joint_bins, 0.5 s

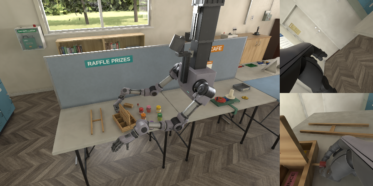R joints 37 14 63 50 -71 4, 660 -250 789, -10 64 -76, 100 5 -9, 4, tips 16 33 124, 22 60 125, 5 45 62, -12 43 56, -28 40 51. L joints 31 -2 78 -16 -48 8, 715 292 869, 41 16 -90, -90 -7 -42, 96, tips 15 12 123, 26 -105 124, 5 -106 125, -16 -106 122, -40 -102 103. Torso joints 373. Base. Camera 752 1094 1789, -20 -84 -50, -97 25 -2

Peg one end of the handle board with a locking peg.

121 122 140 121 127 136 0 127 129 128 128 128 128 128 128 128 128 128 128 128 128 128 128 128 128 128 128 128 255 128 128 128 128 128 128 128 128 128 128 128 128 128 128 128 128 128 128 128
